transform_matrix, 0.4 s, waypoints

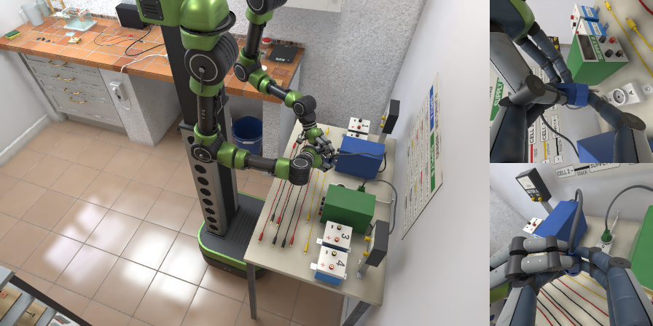R 436 -15 216, 53 62 -57, 58 -76 -29, 10, tips 0 -12 144, 12 15 146, -12 15 146. L 429 -1 204, 71 -64 -29, -18 24 -95, 42, tips 0 30 145, 12 -29 147, -12 -29 147. Base. Camera 480 -906 1180, -28 59 -76, 92 38 -4
right matrix: 0.615 0.583 0.531 0.436 0.184 -0.760 0.623 -0.015 0.767 -0.286 -0.575 0.216; gripper: 0.010; thumb: 0.000 -0.012 0.144; index: 0.012 0.015 0.146; middle: -0.012 0.015 0.146
left matrix: -0.684 -0.178 0.708 0.429 -0.728 0.238 -0.643 -0.001 -0.054 -0.955 -0.292 0.204; gripper: 0.042; thumb: 0.000 0.030 0.145; index: 0.012 -0.029 0.147; middle: -0.012 -0.029 0.147
base: 0.000 0.000 0.000

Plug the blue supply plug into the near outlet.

right matrix: 0.615 0.584 0.530 0.436 0.184 -0.760 0.624 -0.016 0.767 -0.287 -0.575 0.217; gripper: 0.000; thumb: 0.000 0.013 0.130; index: 0.012 -0.007 0.137; middle: -0.012 -0.006 0.137
left matrix: -0.684 -0.175 0.708 0.429 -0.727 0.238 -0.644 -0.001 -0.056 -0.955 -0.290 0.204; gripper: 0.053; thumb: 0.000 0.036 0.145; index: 0.012 -0.036 0.147; middle: -0.012 -0.036 0.147
